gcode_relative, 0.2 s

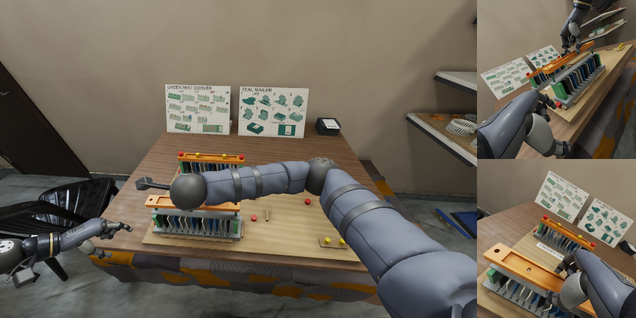R 478 70 974, 5 19 -98, 97 -24 1, 20, tips 15 22 124, 15 69 125, 6 45 63, -10 42 56, -22 42 51. L 435 315 882, 2 -43 -90, -69 65 -32, 47, tips 15 -4 124, 15 -88 126, 6 -43 74, -10 -40 66, -22 -39 59. Base. Head -10 41. Camera 132 -15 1438, 74 -13 -66, -18 -98 0

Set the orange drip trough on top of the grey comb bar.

T1 G91 G1 X-2.4 Y0.3 Z-7.9 A0.1 B-0.4 C-0.2 S4.9
T2 G91 G1 X0.0 Y0.0 Z0.0 A0.0 B0.0 C0.0 S46.7
